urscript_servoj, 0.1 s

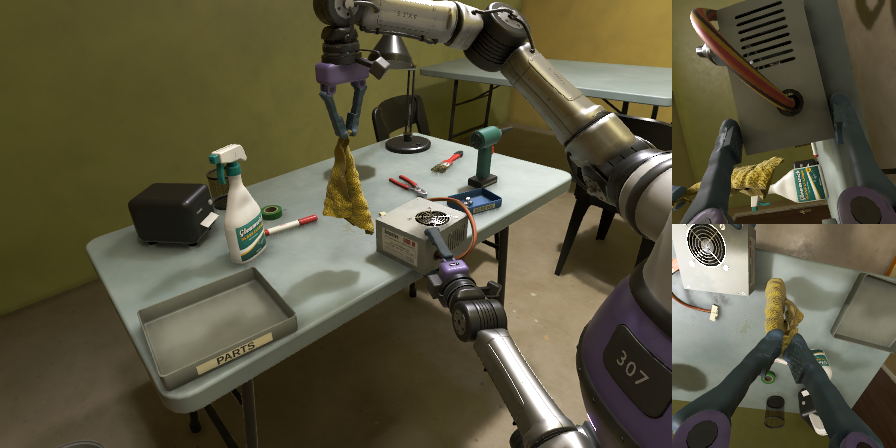R joints -34 138 47 70 -54 103 -101, 507 -394 313, 0 0 -100, 88 47 0, 2. L joints 48 -12 -83 79 -140 6 -83, 347 -353 43, 9 -100 0, 0 0 -100, 90. Torso joints 39. Camera 582 389 548, -5 -88 -48, -99 9 -7
servoj([-0.6005, 2.4173, 0.8130, 1.2164, -0.9385, 1.7948, -1.7687]) # right
rq_move(250) # right
servoj([0.8450, -0.2068, -1.4454, 1.3735, -2.4480, 0.0993, -1.4505]) # left
rq_move(26) # left
set_torso([0.039])

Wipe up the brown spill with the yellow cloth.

servoj([-0.5647, 2.4455, 0.7327, 1.2164, -0.8874, 1.7635, -1.3660]) # right
rq_move(255) # right
servoj([0.8413, -0.2000, -1.4430, 1.3840, -2.4501, 0.1031, -1.4518]) # left
rq_move(0) # left
